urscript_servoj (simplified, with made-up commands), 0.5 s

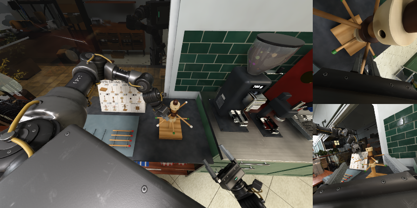R joints 22 55 -89 117 36 25 -144, 372 -130 1092, 48 84 24, 87 -50 0, 110. L joints 86 41 -106 115 -49 -11 -39, 482 163 1043, 14 -39 -91, -31 -89 34, 18. Torso joints 918. Base. Camera 119 37 1611, 58 31 -75, 47 -88 0
right: servoj([0.3868, 0.9522, -1.5507, 2.0333, 0.6232, 0.4426, -2.5146])
right: rq_move(0)
left: servoj([1.4941, 0.7214, -1.8563, 2.0064, -0.8484, -0.1865, -0.6744])
left: rq_move(213)
set_torso([0.918])
set_base([0.000, 0.000, 0.0000])

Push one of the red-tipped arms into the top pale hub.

left: servoj([1.5121, 0.7388, -1.8510, 2.0270, -0.8624, -0.1759, -0.6642])
left: rq_move(191)
set_base([0.000, 0.000, -0.0001])
